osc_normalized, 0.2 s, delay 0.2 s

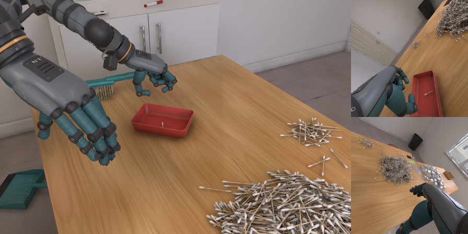R 375 74 244, 0 0 -100, 100 0 0, 96, tips 15 -12 123, 21 106 124, 4 106 125, -13 107 122, -28 104 102. L 349 456 111, 5 17 -98, -88 -45 -13, 17, tips 17 -24 107, 17 -69 108, 6 -44 74, -10 -40 66, -21 -39 60. Camera 629 -227 524, -26 79 -55, 95 31 -1

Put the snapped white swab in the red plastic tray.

[0.000, 0.000, 0.000, 0.000, 0.000, 0.000, -1.00, 0.000, 0.000, 0.000, 0.000, 0.000, 0.000, 0.000, 0.000, 0.000, 0.000, 0.000, 0.000, 0.000, 0.000, 0.000, -0.042, -0.035, 0.055, 0.000, 0.000, 0.000, 0.23, 0.001, 0.010, 0.016, -0.001, -0.008, 0.013, 0.000, 0.000, 0.000, 0.000, 0.000, 0.000, 0.000, 0.000, 0.000]
